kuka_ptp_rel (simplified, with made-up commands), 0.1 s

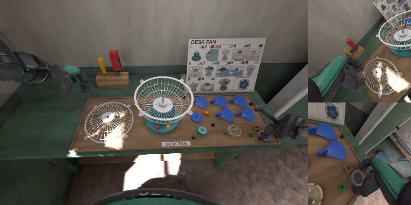R joints 32 84 -70 103 28 -57 108, 374 -512 855, 0 0 -100, 53 -85 0, 49, tips 15 12 124, 24 75 125, 7 76 125, -10 40 62, -21 40 56. L joints 68 86 -68 133 65 -60 40, 410 253 1090, 0 0 -100, -98 22 0, 23, tips 15 -28 124, 24 -66 125, 7 -65 126, -10 -40 66, -21 -39 60. Torso joints 372. Base. Head 0 49. Camera 88 0 1426, 64 0 -77, 0 -100 0

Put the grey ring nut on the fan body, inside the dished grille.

R: GRIP(34.3)
R: SET_ring({ring_x 0.1, ring_y -0.1, ring_z -1.3})
R: SET_little({little_x -0.7, little_y 0.0, little_z -1.1})
L: GRIP(22.4)
